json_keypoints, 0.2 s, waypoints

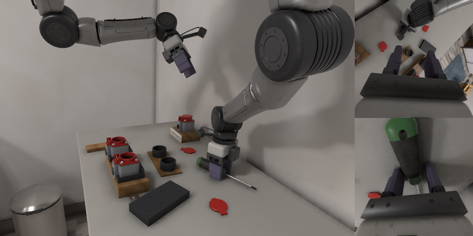R 268 -215 14, 0 0 -100, 93 -37 0, 48. L 345 -66 309, -31 -58 -76, -94 4 35, 48. Base. Camera -353 -271 372, 91 30 -30, 33 -94 4
{"right": {"points": [268.0, -214.8, 134.0, 236.5, -201.7, 14.0, 300.0, -227.3, 14.0]}, "left": {"points": [382.1, 3.5, 400.1, 313.3, -64.5, 321.3, 377.4, -67.3, 297.5]}, "base": [0.0, 0.0, 0.000]}

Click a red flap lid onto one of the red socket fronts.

{"right": {"points": [267.4, -216.3, 159.5, 236.0, -202.1, 39.6, 299.5, -227.7, 39.5]}, "left": {"points": [381.5, 3.3, 400.1, 313.2, -64.6, 320.8, 377.4, -67.5, 297.5]}, "base": [0.2, -0.2, 0.001]}
